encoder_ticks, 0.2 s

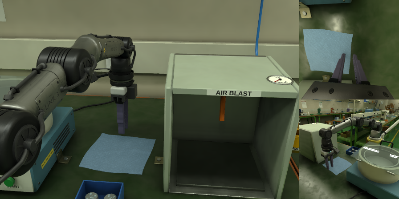R joints 53 72 0 31 0 79 89, 388 -515 36, -1 2 -100, 62 -79 -2, 24. Camera -261 -85 478, 70 -58 -41, -63 -77 0
2650,2865,2042,2402,2046,2944,3061,24

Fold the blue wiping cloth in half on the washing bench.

2650,2869,2044,2400,2046,2940,3062,24
